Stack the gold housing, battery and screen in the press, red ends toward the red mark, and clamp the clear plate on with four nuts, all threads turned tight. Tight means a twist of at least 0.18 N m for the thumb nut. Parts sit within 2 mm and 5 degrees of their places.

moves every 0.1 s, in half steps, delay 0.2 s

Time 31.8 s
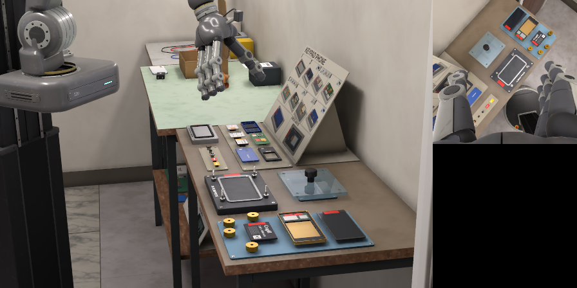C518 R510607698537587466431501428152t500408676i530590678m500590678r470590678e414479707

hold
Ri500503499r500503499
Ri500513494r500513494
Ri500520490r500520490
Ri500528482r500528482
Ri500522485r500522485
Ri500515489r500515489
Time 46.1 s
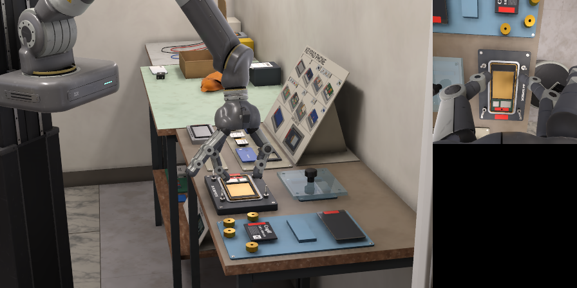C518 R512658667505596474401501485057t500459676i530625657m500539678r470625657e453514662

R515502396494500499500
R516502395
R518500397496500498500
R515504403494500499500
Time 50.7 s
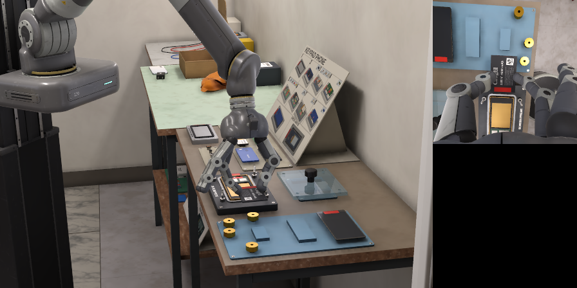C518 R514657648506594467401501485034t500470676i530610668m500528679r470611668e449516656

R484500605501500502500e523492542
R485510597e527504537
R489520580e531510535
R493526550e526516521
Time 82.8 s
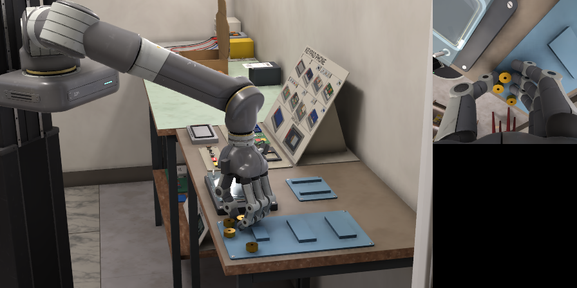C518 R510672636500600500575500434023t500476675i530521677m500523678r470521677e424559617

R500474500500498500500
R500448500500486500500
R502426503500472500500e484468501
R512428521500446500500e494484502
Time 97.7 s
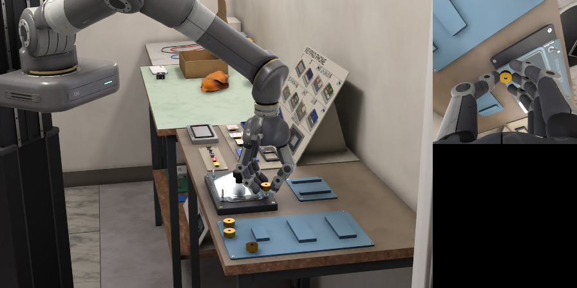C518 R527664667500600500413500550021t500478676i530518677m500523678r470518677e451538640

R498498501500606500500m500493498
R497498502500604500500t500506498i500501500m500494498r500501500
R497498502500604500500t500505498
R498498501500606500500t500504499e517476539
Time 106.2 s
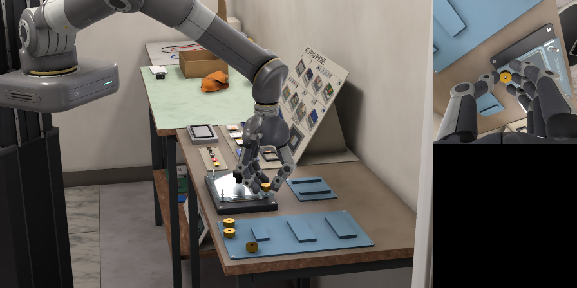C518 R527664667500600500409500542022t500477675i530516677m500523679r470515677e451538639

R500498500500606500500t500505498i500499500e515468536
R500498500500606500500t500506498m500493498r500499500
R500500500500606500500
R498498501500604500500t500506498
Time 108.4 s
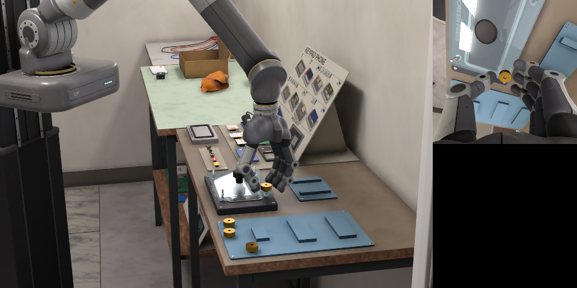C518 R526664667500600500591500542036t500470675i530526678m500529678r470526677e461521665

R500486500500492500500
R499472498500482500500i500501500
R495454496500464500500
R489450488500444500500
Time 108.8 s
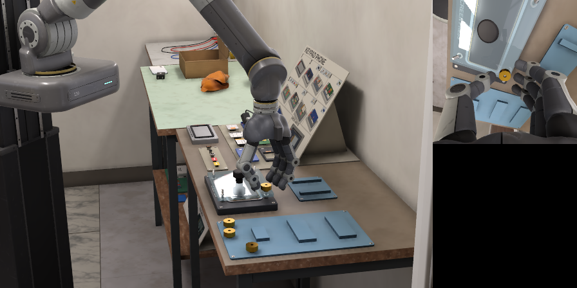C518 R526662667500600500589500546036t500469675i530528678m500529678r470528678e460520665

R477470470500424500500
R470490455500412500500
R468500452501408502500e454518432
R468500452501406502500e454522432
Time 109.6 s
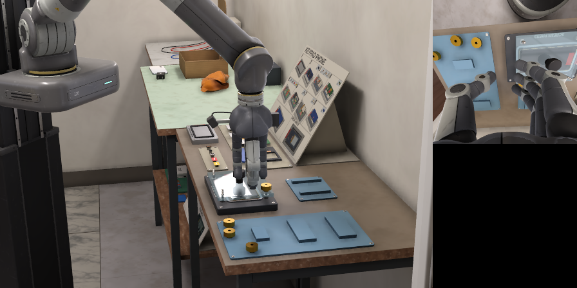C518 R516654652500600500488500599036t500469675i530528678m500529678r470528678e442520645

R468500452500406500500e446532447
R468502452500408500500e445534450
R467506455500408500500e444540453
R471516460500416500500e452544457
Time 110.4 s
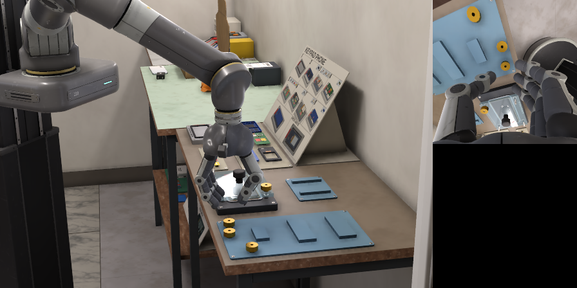C518 R503660633500600501402500520036t500469675i530528678m500529678r470528678e421536623

R498512501498500501500
hold
hold
hold
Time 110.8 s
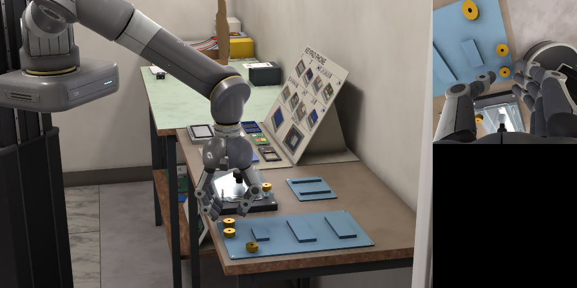C518 R502666633500600500401500516036t500469675i530528678m500529678r470528678e422541621

hold
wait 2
R500506500
R502514499
R501524502
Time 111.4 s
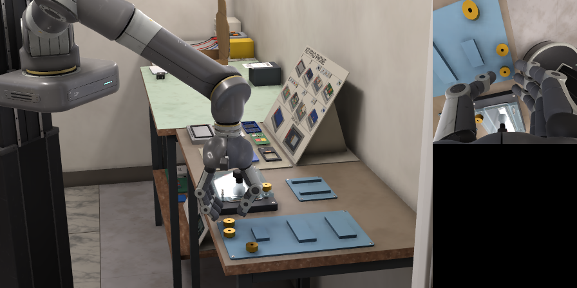C518 R503665633500600500401500516036t500469675i530528678m500529678r470528678e422541621

R500528500
R500524500
R500516500
hold
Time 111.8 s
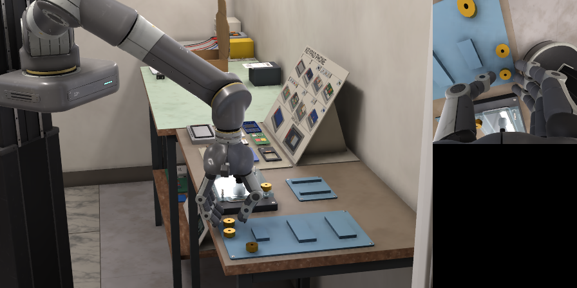C518 R503670633499600500401499517036t500469675i530528678m500529678r470528678e424544621

hold
hold
Rt500507501i500495500m500494500r500496501
Rt500509501
Rt500504500i500495500r500496500
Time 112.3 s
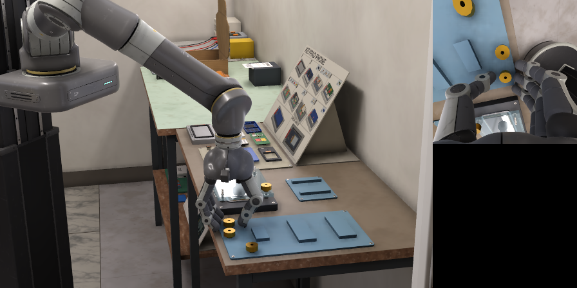C518 R503672633500600500401500517036t500469675i530528678m500529678r470528678e424545621

Rt500505500i500495500m500494500r500494500
Rt500502500i500501500m500499500r500499500
Rt500505498i500500499m500498499r500498499
Rt500507497i500499499m500497498r500499499
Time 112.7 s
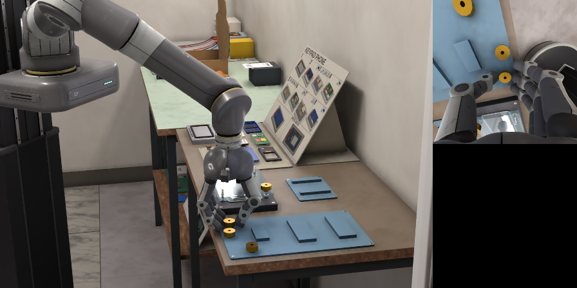C518 R503672633500600500401500517025t500475676i530523678m500524679r470523678e424545621

Rt500506498
Ri500498500m500495499r500499500
hold
R500494500m500494498r500499500
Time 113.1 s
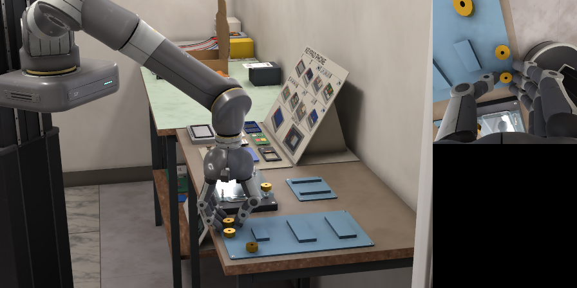C518 R503672633500600500401500517023t500478675i530522677m500525678r470521677e424545621

R500482500500498500500m500493498
R500460500500478500500r500499500e479488497
R498436501500446500500
R499430506500422500500
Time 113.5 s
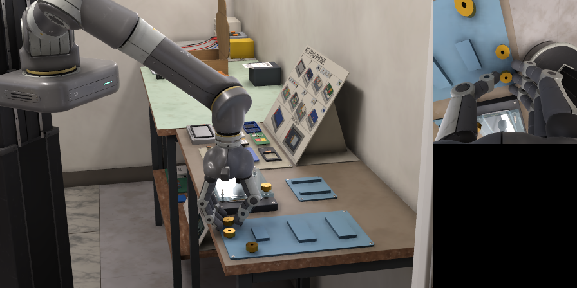C518 R503671633500600500401500516023t500478675i530521677m500524678r470520677e424544621

R498436516500408500500e466500489
R497458531501402502500e474516486
R496482544501400502500e488530486
R494496552501400502500e494534487
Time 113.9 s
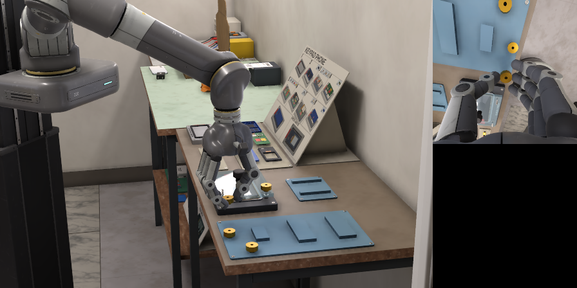C518 R503656635500600499407500463023t500478675i530521677m500524678r470520677e416541619

R496500555500400500500e497536488
R496500555500400500500e499540488
R493500555501402502500e503540491
R493502555501402502500e503542491
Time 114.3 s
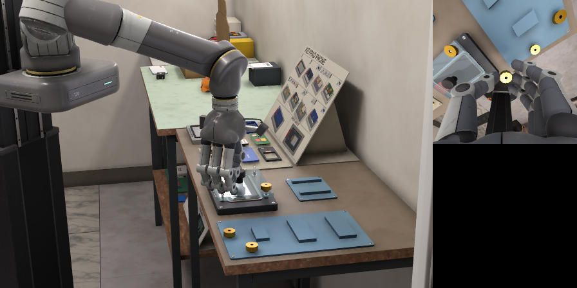C518 R501654645500600499460499409023t500478675i530521677m500524678r470520677e414548617

R495500557502400499500e504542492
R495500557502400499500e512542497
R493500555501402502500e519542499
R495500554501402502500e520540501
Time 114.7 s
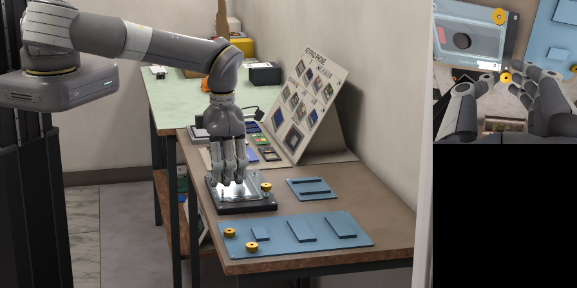C518 R500654657500600500534500406023t500478675i530521677m500524678r470520677e415557615

R495500554500402500500e517540501
R493500555500400500500e521544503
R493500555500400500500e522546504
R493500555500402500500e526542507
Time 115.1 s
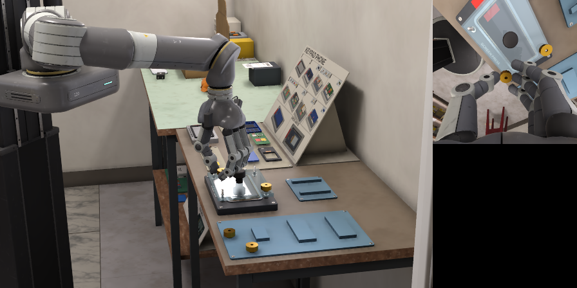C518 R499654669500600500590500456023t500478675i530521677m500524678r470520677e419567615

R493500555500402500500e529544512
R495500557500400500500e531548513
R496502555500400500500e532544515
R495502554500404500500e529540514
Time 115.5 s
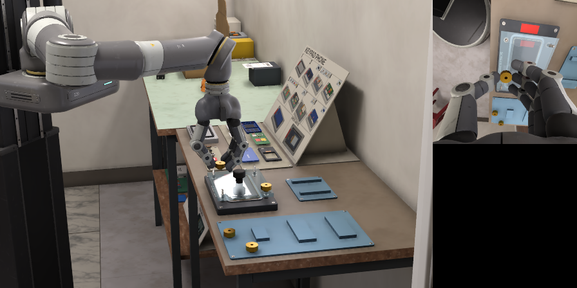C518 R498654682500600500595500530023t500478675i530521677m500524678r470520677e424576616

R495500549500412500500e531536518
R496506537500432500500e522536514
R497516521500460500500e512532511
R498516508500484500500e504522507
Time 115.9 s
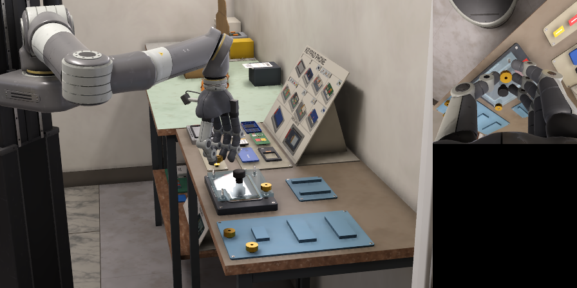C518 R497654693500600500551500586023t500478675i530521677m500524678r470520677e431586619

hold
R500502500500500500500
hold
hold
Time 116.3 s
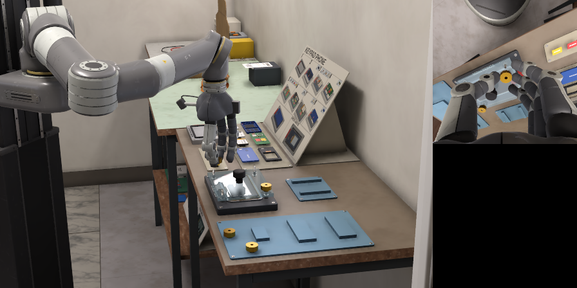C518 R496657696500600500533500594023t500478675i530521677m500524678r470520677e433591621

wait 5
R492506503
R486514504
R488518503
R493516500
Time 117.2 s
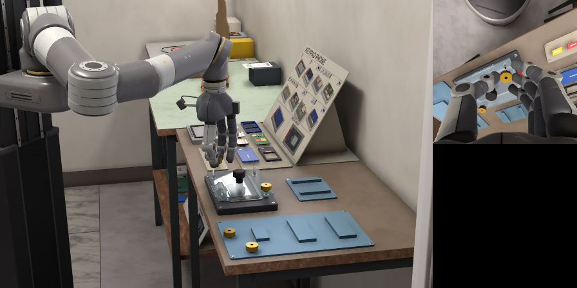C518 R496658697500600500533500594023t500478675i530521677m500524678r470520677e432591621

R497514499
R499514498
R500514500
R500512500
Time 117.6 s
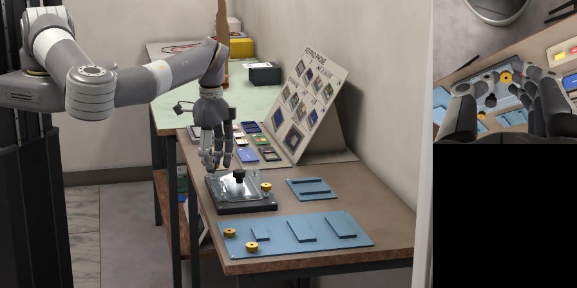C518 R494661697500600500533500594023t500478675i530521677m500524678r470520677e431594621

R500506500
hold
hold
R500500500500524500500t500505499i500499500m500492498r500499500e499496498
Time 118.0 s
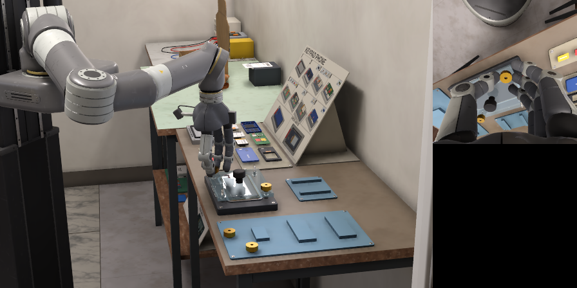C518 R494664697500600500533500594023t500478675i530521677m500524678r470520677e431595621

R498500501500554500500t500509497i500496499m500490497r500497499
R498500501500578500500t500511497m500489497r500496499e508468497
R498500501500594500500e507464496
R498500501500600500500t500509497e511456498
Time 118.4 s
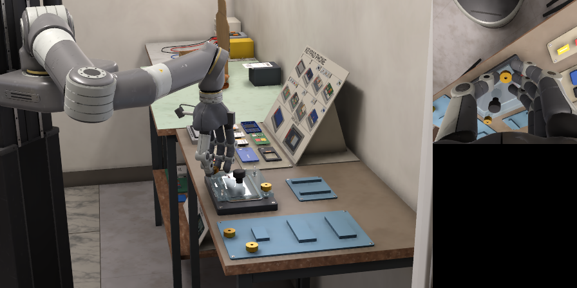C518 R494664697500600500551500586022t500478676i530520677m500524678r470519677e431593621

R498500501500602500500t500507498m500491497r500501500e508456497
R499500503500604500500t500505498i500501500
R501500502500602500500t500504499i500502501m500492498e510460501
R501500502500602500500
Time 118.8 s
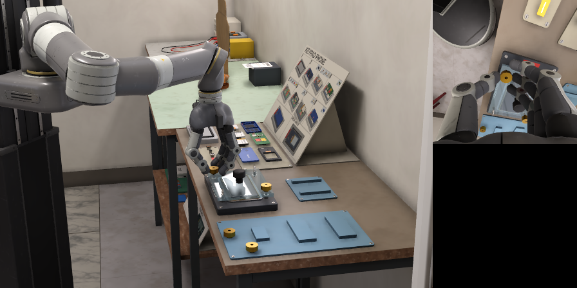C518 R493664697500600500593500538022t500479676i530517676m500524678r470516677e433584620

R501500502502604499500m500491497r500501500e508460502
R501500502502604499500e508460504
R501500502501602502500m500492498e512460507
R501500502501602502500e509460506
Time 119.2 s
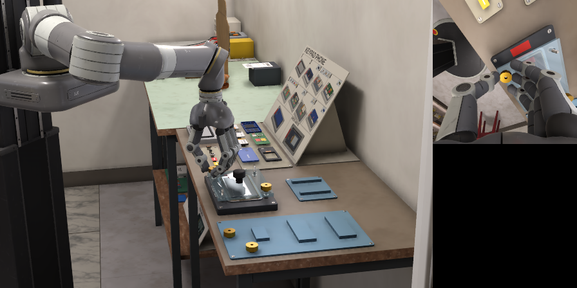C518 R494664698500600499592500461022t500478676i530519677m500524678r470517677e436574621

R500500500500602500500e507460507
R500500500500602500500e509460511
R503500501500602500500e509460511
R503500501500602500500e512460514
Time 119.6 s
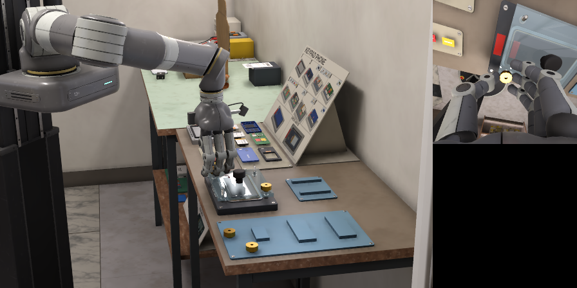C518 R494664698500600500527500404022t500478676i530519677m500524678r470518677e438565622

R502500499500602500500t500504499e509458513
R502500499500602500500e506456513
R502500499500602500500e507458514
R501500497500604500500m500493498e508460516
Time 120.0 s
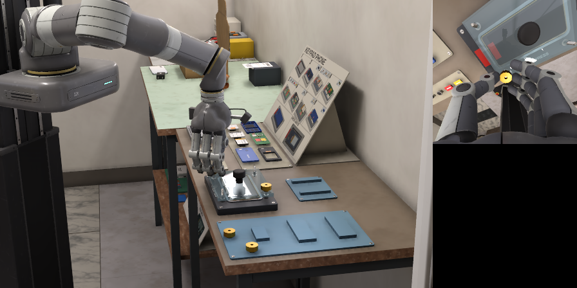C518 R494664698500600500451500413022t500478676i530519677m500524678r470518677e440556625

R501500497500604500500e508458519
R501500497500602500500i500501500r500501501e509460521
R499500498500602500500e510462522
R499500498500602500500e509458525
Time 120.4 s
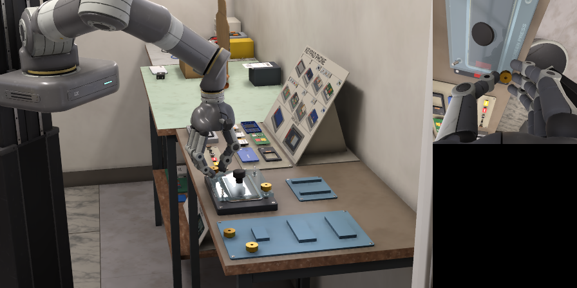C518 R495664697500600500404500473023t500478676i530519677m500524678r470518677e442546629

R499500498500602500500e511462527
R499500498500602500500t500504499e509460528
R499500498500602500500e510462529
R499500498500602500500
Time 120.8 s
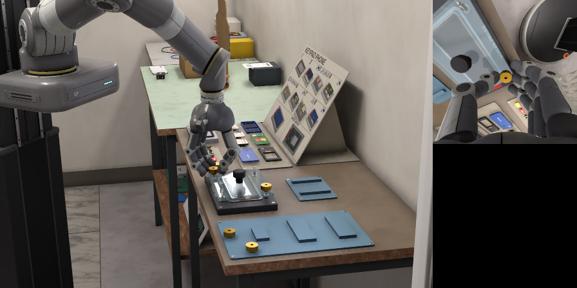C518 R494664697500600500413500549023t500478676i530520677m500524678r470519678e444537634

R499500498500604500500e511462534
R497500499500606500500
R497500499500588500500e508470530
R498500501501562502500t500503499m500494498
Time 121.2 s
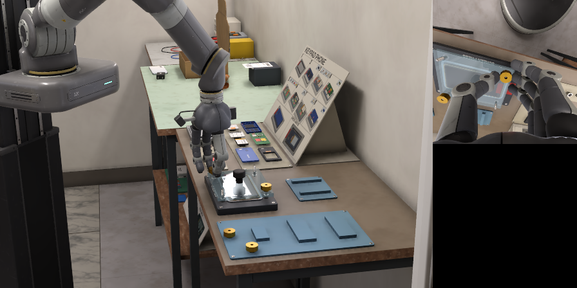C518 R494664697500600500464500593023t500478676i530520677m500524678r470519678e446528642

R497502499501548502500e517454558
R497502499500546500500e528424606
R498498501498544501500e527426619
R500498500500548500500t500503499m500493499e524444614
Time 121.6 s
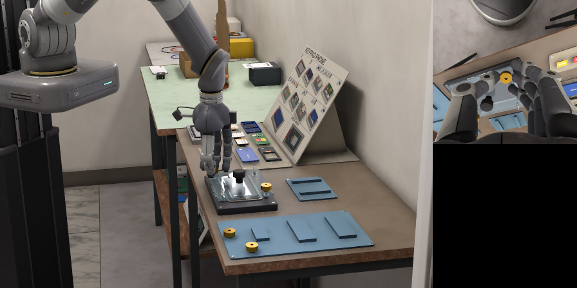C518 R494664697500600501527499596023t500478676i530520677m500525678r470519678e449520651

R502500499500554500500t500505499i500499500m500492499r500499500
R500498500500556500500m500492498
R500498500500550500500m500493498
R502498499498528501500t500504498m500494498
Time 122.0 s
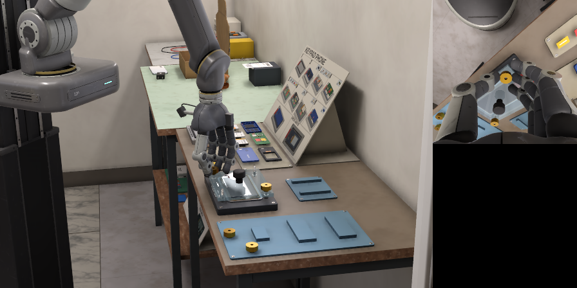C518 R493664697500600500561500579022t500478676i530520677m500524678r470519678e454507675

R501498497498508501500t500503499i500501501m500495499r500501500
Rt500502499
R499500498m500496499
R500500500500500500500t500501499m500497499
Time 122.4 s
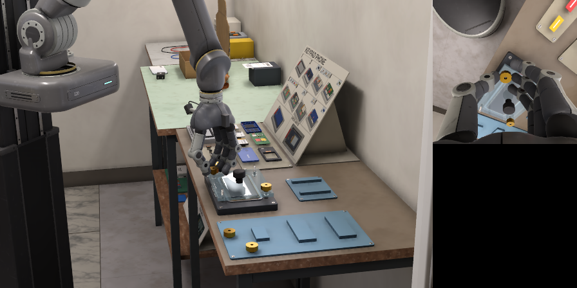C518 R494664697500600500578500562022t500478676i530519677m500524679r470518678e456504685

R500500500500498500500t500501500m500499500
R500500500500490500500t500499500m500501500
R500500500500470500500t500498500i500502500m500503500r500502500
R500500500500448500500t500497500i500504500m500504500r500504500
R500500500500422500500t500496500i500505500m500504500r500505500
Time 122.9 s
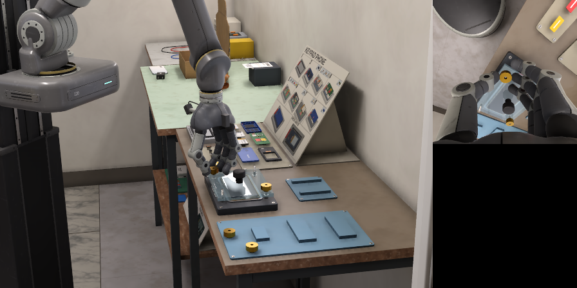C518 R494664697500600500577500564024t500477677i530520678m500524679r470519678e456504684

R500500500500402500500t500496500i500503500m500501500
R502500499500394500500m500498499
R503500501500392500500t500499499
R503500501500392500500r500501500
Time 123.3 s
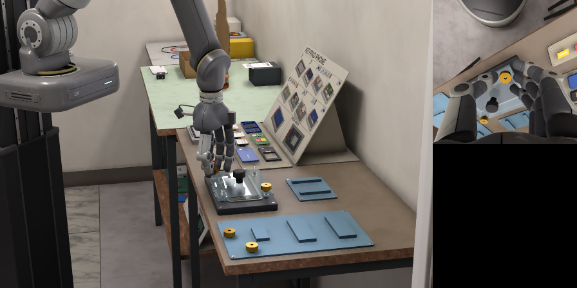C518 R494664697500600500540500592031t500474677i530524678m500528679r470523678e454506678

R500500500500394500500
R500500500500394500500m500499500
R498500501500392500500
R501500502502392499500e488534443
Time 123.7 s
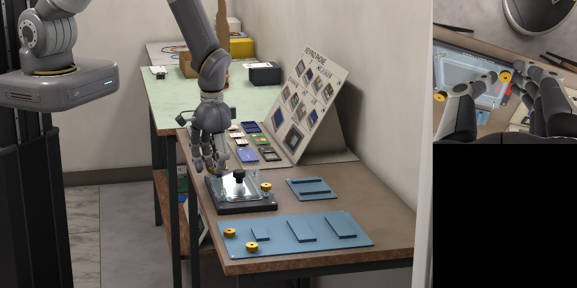C518 R494664697500600500459500591030t500472676i530525678m500526678r470525678e453510666

R501502502501394502500
R500500500500394500500
R498500501500394500500e487536451
R498500501500392500500
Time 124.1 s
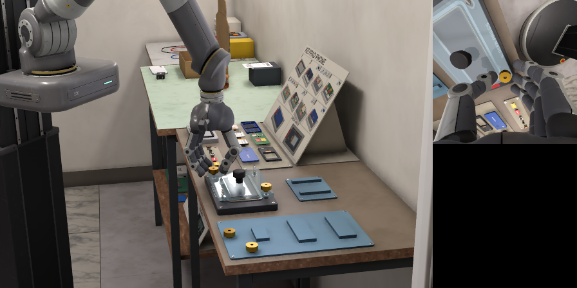C518 R494664697500600500402500522029t500472676i530525678m500525678r470525678e451517655

R500500500500392500500
R500500500500394500500e487542458
R498500501500394500500
R497502499500394500500
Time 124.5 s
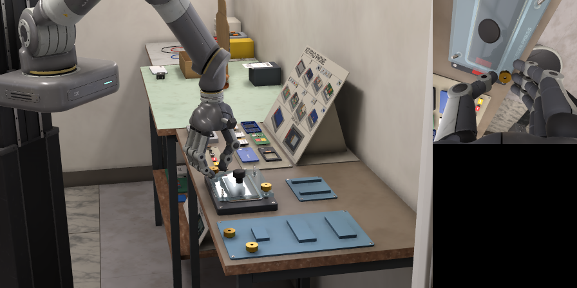C518 R494664697500600500418500443029t500472676i530525678m500525678r470525678e448525645

R500502500500396500500e488542465
R501500502501398502500
R500500500501400502500e489542469
R497500499500398500500
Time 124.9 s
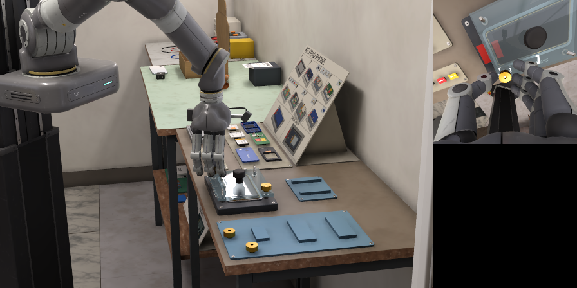C518 R494664698500600499475499403029t500472676i530525678m500525678r470525678e445534637

R497500499500396500500e487542473
R500500500500398500500
R500500500500398500500e490542478
R499500498500398500500
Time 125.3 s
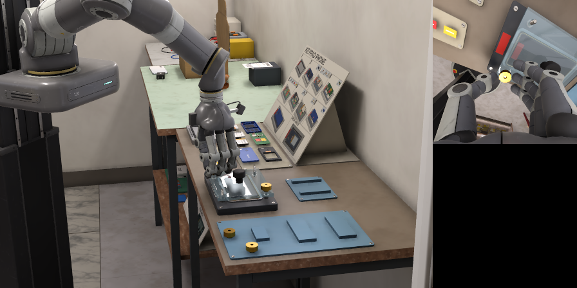C518 R494664698500600500559500420029t500472676i530525678m500525678r470525678e443543631

R500500500500398500500e489544481
R500502500500398500500
R500502500500398500500e490542485
R500500500500398500500e491544487
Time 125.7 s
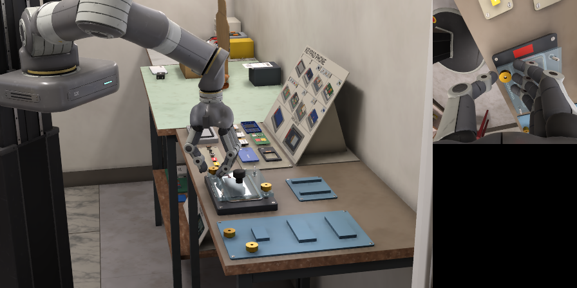C518 R494664697500600500599500485029t500472676i530525678m500525678r470525678e440553626

R502498499500398500500e488544486
R501500497500398500500
R500500500498398501500e491542489
R500500500498414501500
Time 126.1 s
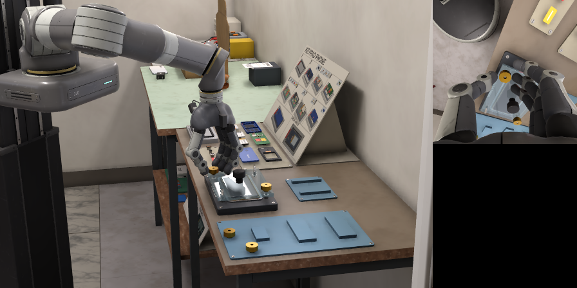C518 R494664697500600500581500559029t500472676i530525678m500525678r470525678e438562623

R500500500500454500500
hold
hold
Rt500502500i500497500m500498500r500498500
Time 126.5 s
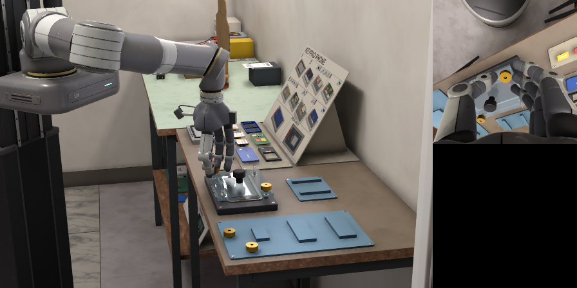C518 R494664697500600500534500594029t500472676i530525678m500525678r470525678e436569621

R500500500500504500500t500505500i500495500m500495500r500496500
R500500500500506500500r500496500
R500500500500510500500t500502500i500499500m500499500r500499500
R500500500500524500500t500502499i500499499m500499499
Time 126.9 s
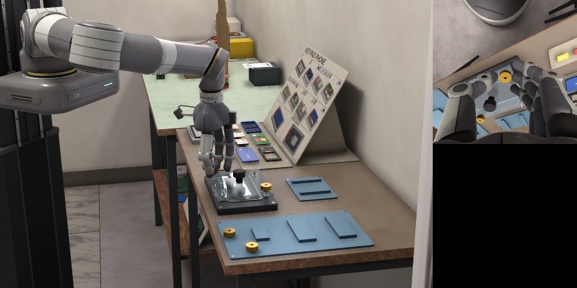C518 R494664697500600500534500594027t500474676i530523678m500524678r470524678e436569621

R500500500500544500500t500506497i500497498m500496498r500498499e506482506
R498500501500572500500t500511496i500495498m500493498r500495498
R498500501500592500500e509464511
R498500501500600500500i500496499m500492498r500496499
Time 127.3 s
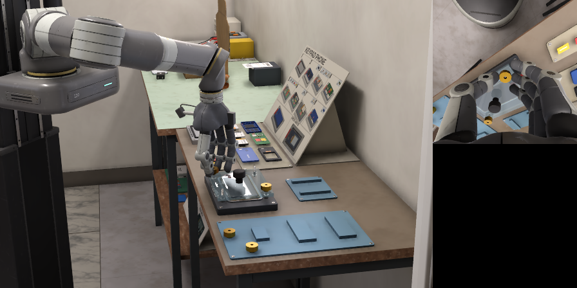C518 R494664697500600500547500588024t500476676i530520678m500523678r470522678e437566622

R501498502500602500500t500509497e508456512
R501498502500604500500m500491498r500498500
R501500502500604500500t500509497i500498500e510460515
R501500502500602500500
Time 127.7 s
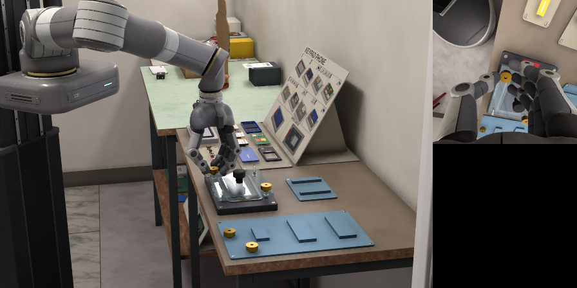C518 R494664697500600500596500528021t500478675i530515676m500523678r470517676e439557624

R503500501500602500500m500490497e508458516
R503500501500602500500
R502498499500604500500e509462521
R502500499500604500500t500508497m500491497
